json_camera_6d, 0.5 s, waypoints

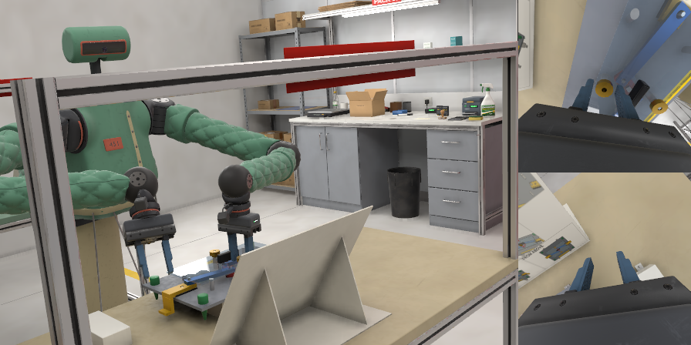R -225 218 1287, 27 90 -34, -92 14 -36, 43. L -46 227 1548, 8 98 18, -80 -5 60, 40. Base. Camera 616, -8 -98 -18
{"right": {"position": [-0.225, 0.218, 1.287], "rotation": [0.273, -0.412, -0.869, -0.923, 0.142, -0.358], "gripper": 0.043}, "left": {"position": [-0.046, 0.227, 1.548], "rotation": [-0.598, 0.193, -0.778, -0.798, -0.048, 0.601], "gripper": 0.040}, "base": [0.000, 0.000, 0.000]}

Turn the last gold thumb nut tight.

{"right": {"position": [-0.225, 0.217, 1.287], "rotation": [0.273, -0.412, -0.869, -0.923, 0.142, -0.358], "gripper": 0.043}, "left": {"position": [-0.046, 0.227, 1.548], "rotation": [0.460, 0.126, -0.879, -0.884, 0.161, -0.439], "gripper": 0.040}, "base": [0.000, 0.000, 0.000]}
